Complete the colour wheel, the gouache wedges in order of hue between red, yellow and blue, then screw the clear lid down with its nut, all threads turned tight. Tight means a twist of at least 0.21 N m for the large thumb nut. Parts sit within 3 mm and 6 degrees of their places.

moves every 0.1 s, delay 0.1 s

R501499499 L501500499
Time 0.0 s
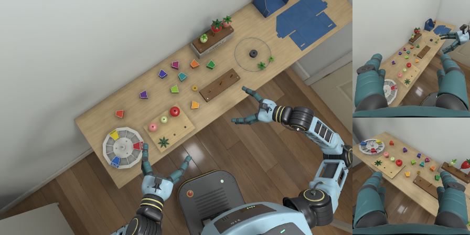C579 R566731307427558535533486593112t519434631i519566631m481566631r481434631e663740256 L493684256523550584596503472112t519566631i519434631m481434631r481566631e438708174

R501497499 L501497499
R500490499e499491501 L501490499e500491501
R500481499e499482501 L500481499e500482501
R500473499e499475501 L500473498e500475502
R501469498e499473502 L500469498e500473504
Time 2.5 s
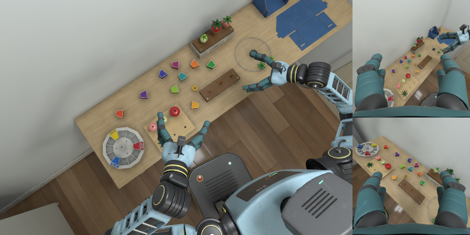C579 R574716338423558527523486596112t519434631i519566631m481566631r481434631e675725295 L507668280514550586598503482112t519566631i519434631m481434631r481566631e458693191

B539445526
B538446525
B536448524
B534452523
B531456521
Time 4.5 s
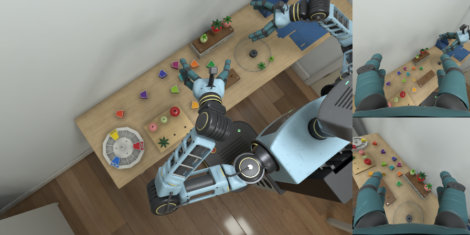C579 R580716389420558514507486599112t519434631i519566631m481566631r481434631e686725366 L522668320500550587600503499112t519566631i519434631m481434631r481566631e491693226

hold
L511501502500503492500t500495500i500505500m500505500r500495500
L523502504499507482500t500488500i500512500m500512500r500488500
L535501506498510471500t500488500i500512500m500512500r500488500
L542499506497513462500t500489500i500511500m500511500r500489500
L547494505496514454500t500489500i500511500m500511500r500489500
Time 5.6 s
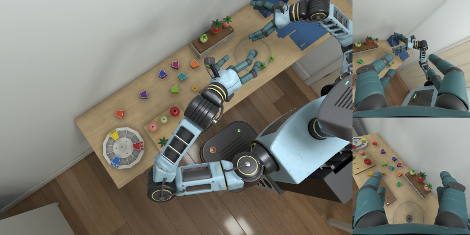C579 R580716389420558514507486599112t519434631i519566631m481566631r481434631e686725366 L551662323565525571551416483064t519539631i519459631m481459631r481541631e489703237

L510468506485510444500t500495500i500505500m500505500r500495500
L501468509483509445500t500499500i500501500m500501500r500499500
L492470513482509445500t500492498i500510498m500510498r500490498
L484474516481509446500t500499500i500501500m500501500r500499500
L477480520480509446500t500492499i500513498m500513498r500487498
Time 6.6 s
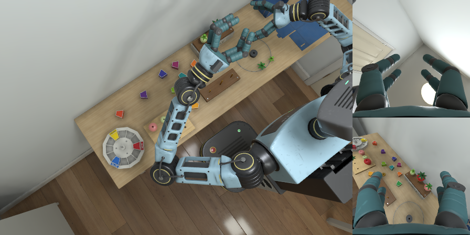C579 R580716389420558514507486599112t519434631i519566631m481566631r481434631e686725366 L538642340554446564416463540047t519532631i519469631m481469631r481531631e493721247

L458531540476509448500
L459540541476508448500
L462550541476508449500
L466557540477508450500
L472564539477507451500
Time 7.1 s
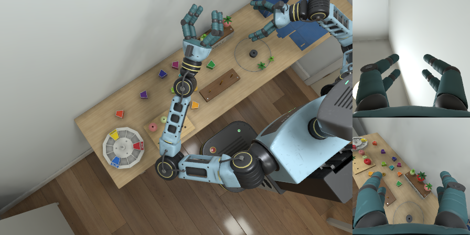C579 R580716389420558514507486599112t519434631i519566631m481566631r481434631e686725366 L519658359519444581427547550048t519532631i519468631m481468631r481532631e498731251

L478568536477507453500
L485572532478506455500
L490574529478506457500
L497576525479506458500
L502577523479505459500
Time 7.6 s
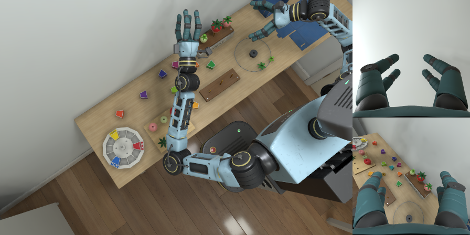C579 R580716389420558514507486599112t519434631i519566631m481566631r481434631e686725366 L511690375498470595484594529048t519532631i519468631m481468631r481532631e505740254

L508577519479505460500
L514577516479505461500
L520576512479505461500
L525575509479505461500
L530574506479504461500
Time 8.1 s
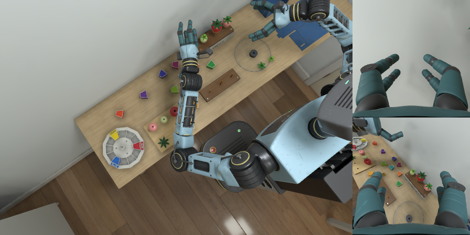C579 R580716389420558514507486599112t519434631i519566631m481566631r481434631e686725366 L516725383498505600544590496048t519532631i519468631m481468631r481532631e513747256

L535572503479504462500
L540570499479504462500
L544566496479505463500e512508505
L547564493478505464500
L548561490479505465500
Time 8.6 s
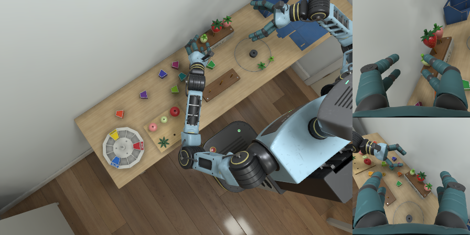C579 R580716389420558514507486599112t519434631i519566631m481566631r481434631e686725366 L533757384516533593584545469048t519532631i519468631m481468631r481532631e520752257

L545556489481504469500
L539551489484504475500
L526543492490503484500
L512536495495501492500
L503523498
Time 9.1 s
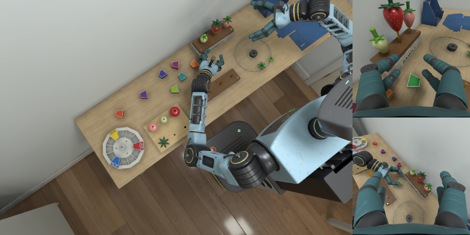C579 R580716389420558514507486599112t519434631i519566631m481566631r481434631e686725366 L550779380536545582591503458048t519532631i519468631m481468631r481532631e525754258

L500510499
hold
hold
hold
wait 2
L500499498
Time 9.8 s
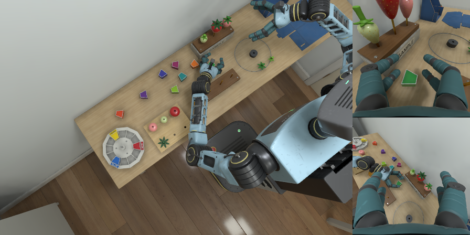C579 R580716389420558514507486599112t519434631i519566631m481566631r481434631e686725366 L551785380537545581591500458048t519532631i519468631m481468631r481532631e526755258

L500498498
hold
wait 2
L497507496
L495514495
L496518495
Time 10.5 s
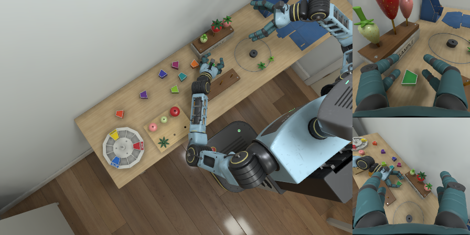C579 R580716389420558514507486599112t519434631i519566631m481566631r481434631e686725366 L550786379537545581591500458048t519532631i519468631m481468631r481532631e526755258

L498518497
L500512498
hold
hold
hold
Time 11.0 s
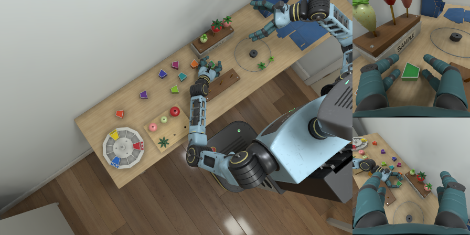C579 R580716389420558514507486599112t519434631i519566631m481566631r481434631e686725366 L549792378537545581591500458048t519532631i519468631m481468631r481532631e527755258

hold
Lt500495500i500505500m500505500r500495500
hold
hold
Lt500495500i500504500m500504500r500496500
Lt500496500i500504500m500504500r500496500
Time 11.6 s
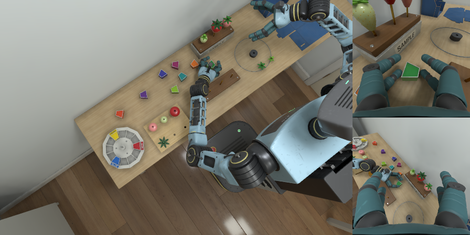C579 R580716389420558514507486599112t519434631i519566631m481566631r481434631e686725366 L549792378537545581591500458038t519527631i519473631m481473631r481527631e527756258

Lt500496500i500504500m500504500r500496500
Lt500497499i500505499m500505499r500495499
Lt500488496i500518494m500518494r500482494
Lt500481492i500529487m500530487r500470487
Lt500482493i500527488m500531487r500469487
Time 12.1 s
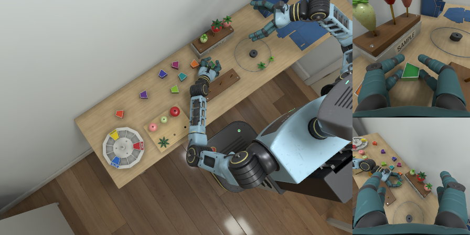C579 R580716389420558514507486599112t519434631i519566631m481566631r481434631e686725366 L549792378537545581591500458018t519518629i519483629m481477630r481523630e527756258

Lt500509503i500489504m500500501r500499501
Lt500514506i500481508
L500494498m500499501
L499484498m500501501
L495470494500499500500r500497500
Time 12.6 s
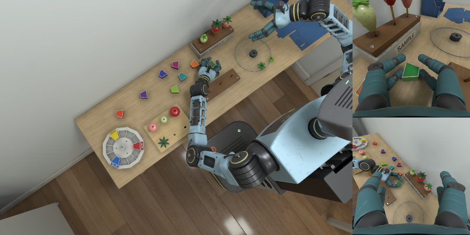C579 R580716389420558514507486599112t519434631i519566631m481566631r481434631e686725366 L549790378537545581591500458027t519522631i519479631m481475631r481524631e526755257

L486458487500497500500r500497500
L474456476500495500500m500503500r500497500
L461464465500493500500r500496499
L452475457500492500500m500504499
L447486453500491500500e478481450
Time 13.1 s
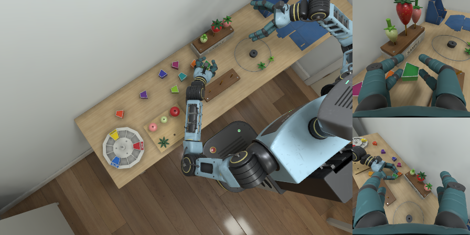C579 R580716389420558514507486599112t519434631i519566631m481566631r481434631e686725366 L539775370531546583594500465028t519522631i519478631m481475632r481524632e521754249

L445493451501490500500m500505498r500496499
L444497451501490500500
L445499450500490500500
L445499451500491500500
L444500451500491500500m500505498r500495498
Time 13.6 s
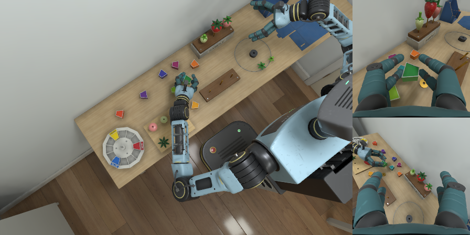C579 R580716389420558514507486599112t519434631i519566631m481566631r481434631e687725366 L511773346518546587598500480028t519522631i519478631m481476631r481524632e511741223

L444500451500490500500
L443500451500490500500r500494498
L444499451500490501500m500506499
L443499451500489501500
L443500450500489501500
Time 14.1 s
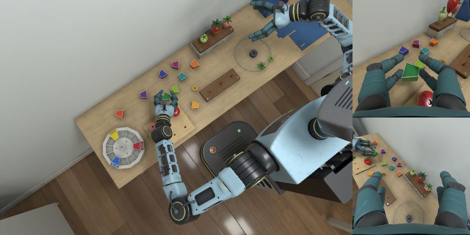C579 R580716389420558514507486599112t519434631i519566631m481566631r481434631e687725366 L489773328507546589600500493028t519522631i519478631m481476631r481524631e509729210

L443500450500489500500
L443500450501489500500r500493498
L443500450501489500500
L443500449500489501500m500507499
L444500449500490501500r500493499
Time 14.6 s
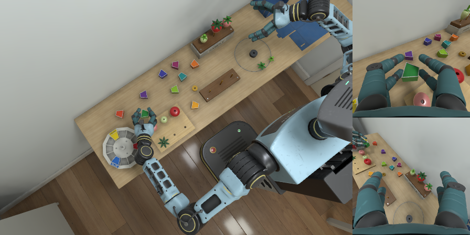C579 R580716389420558514507486599112t519434631i519566631m481566631r481434631e686725366 L461773305492545589600499510028t519522631i519478631m481476631r481523631e517731202

L444500450500489501500
L444501450500489500500e494500505
L444501450500489500500r500492498e489498507
L443502450500489500500m500507498
L444505450500489501500m500508498
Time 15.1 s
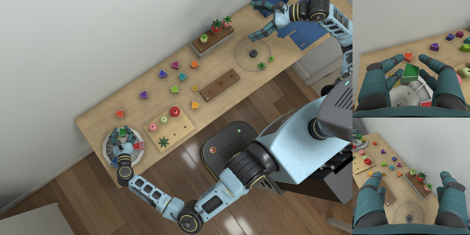C579 R580716389420558514507486599112t519434631i519566631m481566631r481434631e686725366 L438773285480545587597499523028t519522631i519478631m481477631r481524631e516732204

L452512457499490501500
L466521468499493501500r500491498
L480521481499495500500
L491514491
hold
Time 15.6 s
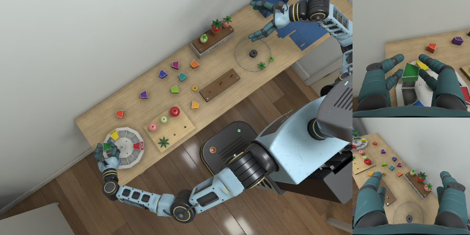C579 R579716389420558514507486599112t519434631i519566631m481566631r481434631e686725366 L420780271471546584594499533028t519522631i519478631m481477631r481523631e509733214

hold
Lm500509498
Lr500490497
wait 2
L502499500
Lm500509497
hold
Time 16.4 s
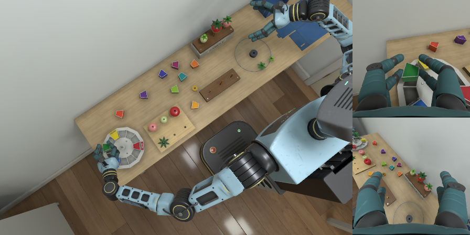C579 R579716389420558514507486599112t519434631i519566631m481566631r481434631e686725366 L420781271470546584594500534028t519522631i519478631m481477631r481523631e509733214

L502499500m500510497
Lr500490497
hold
L501500499501501501500
L501504497503503502500
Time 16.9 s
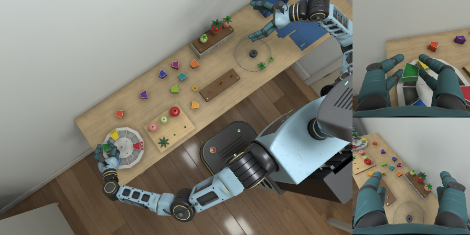C579 R580716389420558514507486599112t519434631i519566631m481566631r481434631e686725366 L420781271470546584594500533028t519522631i519478631m481477631r481523631e509734214

L502509494505506502500
L502514495505506502500m500510497r500489497
L502514497504505502500
L502513499
L502511500m500511497
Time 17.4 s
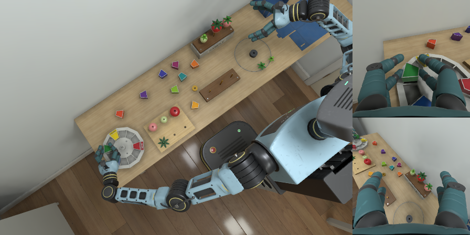C579 R579716389420558514507486599112t519434631i519566631m481566631r481434631e686725366 L421786269475539589596501526028t519522631i519478631m481477631r481523631e505734224

L501509499
L501508499
L501505500
hold
hold
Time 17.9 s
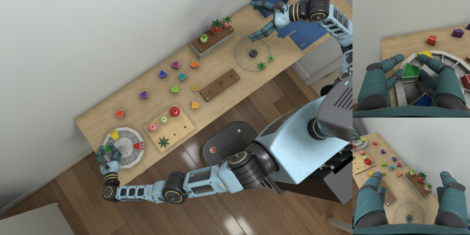C579 R579716389420558514507486599112t519434631i519566631m481566631r481434631e686725366 L421790269476539589596501526028t519522631i519478631m481477631r481523631e502733229

hold
hold
Lt500510500i500490500m500501498r500499498
Lm500499499r500500498
Lm500498499r500502498
Lm500497500r500503499
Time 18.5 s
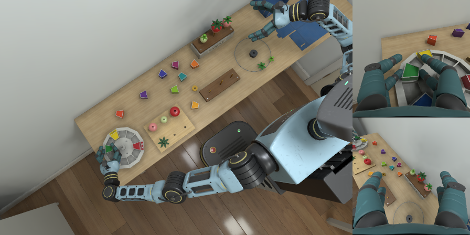C579 R579716389420558514507486599112t519434631i519566631m481566631r481434631e686725366 L421790269476540588596501526044t519530631i519471631m481475630r481524630e502733229

Lm500496500r500504500
Lm500495500r500506501
L501496499m500495501
L501492499m500496501r500504501
L501484500
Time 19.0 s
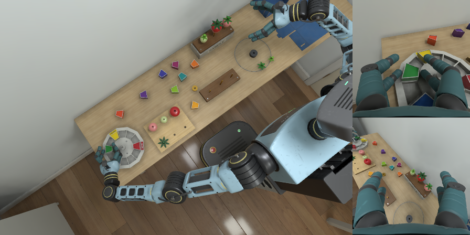C579 R579716389420558514507486599112t519434631i519566631m481566631r481434631e686725366 L421790269475540588596501526048t519532631i519468631m481470631r481530630e503733228

L503476501
L509470510500501500500m500499500
L521468527499502500500e521498460
L532472544498504499500e521497465
L542480556498505499500e517497474
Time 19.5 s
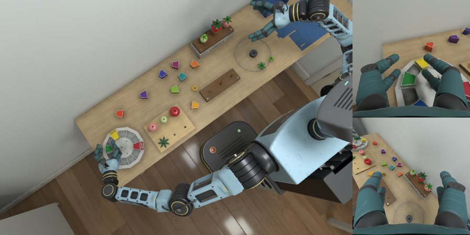C579 R579716389420558514507486599112t519434631i519566631m481566631r481434631e686725366 L424779274476541588597501525048t519532631i519468631m481468631r481531631e510734213

L546488561498506499500e511498485
L547494562498506499500e504498493
L546497562498507499500e498497499
L546498562498507499500e492496504
L546498563498507500500e488494509
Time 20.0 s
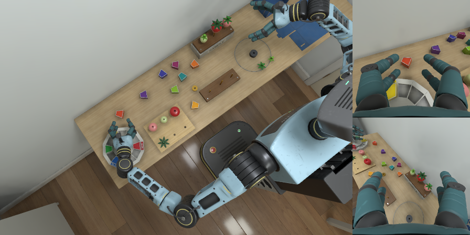C579 R580716389420558514507486599112t519434631i519566631m481566631r481434631e686725366 L444775301485546588599500517048t519532631i519468631m481468631r481531631e512732209

L546498563497506500500
L545499562497506500500
L545499561497506500500
L544499562497506500500
L544498562497506500500
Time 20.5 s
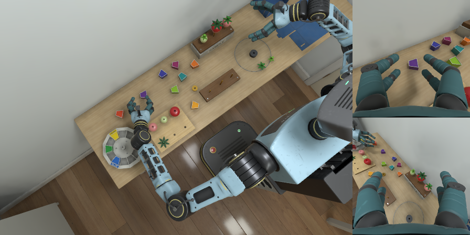C579 R580716389420558514507486599112t519434631i519566631m481566631r481434631e686725366 L465775329493550586600500508048t519532631i519468631m481468631r481531631e505730218

L544498562497506500500
L545498563497506500500
L545498563497506500500
L544499563497506501500
L543503563496506501500
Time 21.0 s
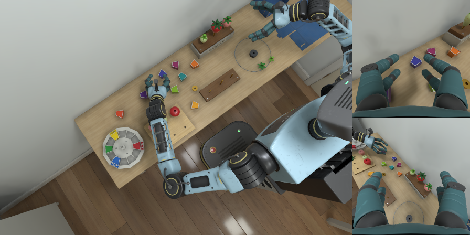C579 R580716389420559514507486599112t519434631i519566631m481566631r481434631e686725366 L485775356501553585600499500048t519532631i519468631m481468631r481531631e505739238

L543508562496506501500
L538516553497505501500
L527525538498503501500
L516525521499502501500
L507516509
